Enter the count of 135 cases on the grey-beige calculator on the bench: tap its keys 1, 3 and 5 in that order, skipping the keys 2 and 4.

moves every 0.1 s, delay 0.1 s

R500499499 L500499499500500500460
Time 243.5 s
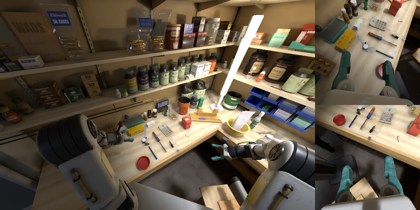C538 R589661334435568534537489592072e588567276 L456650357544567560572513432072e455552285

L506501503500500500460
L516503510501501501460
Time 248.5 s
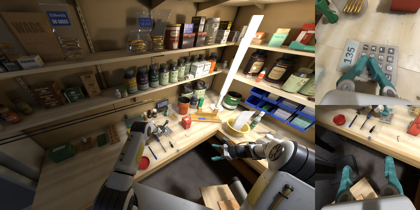C538 R589660334435568534537489592072e588566276 L523702413539569561555535425000e483607333

L500486499e498490499
L499493499e498498501
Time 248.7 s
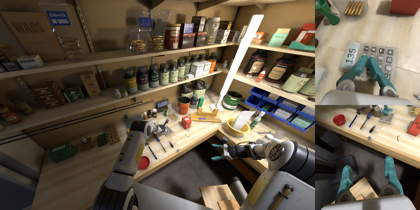C538 R589661334435568534537489592072e588567276 L524699413539569561555535425000e483605333

Le498502501
hold
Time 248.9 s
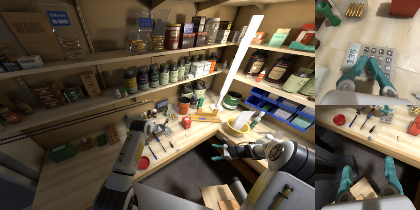C538 R589660334435568534537489592072e588566276 L523699413539569561555535425000e482605333

hold
hold
hold
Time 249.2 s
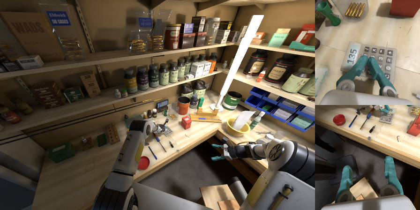C538 R589660334435568534537489592072e588566276 L523699413539569561555535425000e482605333

hold
L499498498
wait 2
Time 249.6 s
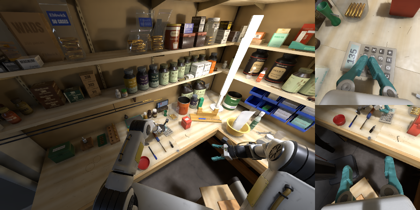C538 R589660334435568534537489592072e588566276 L523699413539569561555535425000e482604333

hold
L497486494
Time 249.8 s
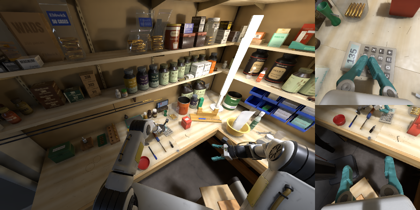C538 R589660334435568534537489592072e588566276 L523698413539569561555535425000e482604333

L494473489500500500540
L490463483501500500540
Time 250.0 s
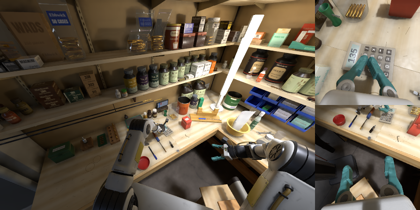C538 R589661334435568534537490592072e588566275 L522694411539569561555535425000e482599331

L487462479500500500540
L485463476500500500540
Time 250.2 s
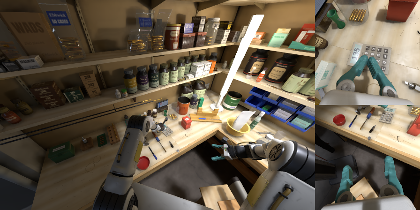C538 R589660334435568534537490592072e588566276 L520686407539568562555536425013e482590329

L484467475500500500540e488463483
L484471474500500500533
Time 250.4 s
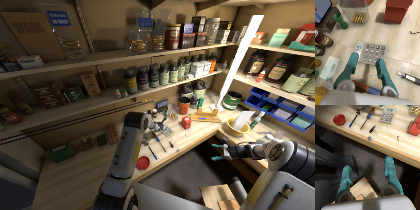C538 R589661334435568534537490592072e588567276 L517680403539568562555536425053e480582325

L485477476
L490486484
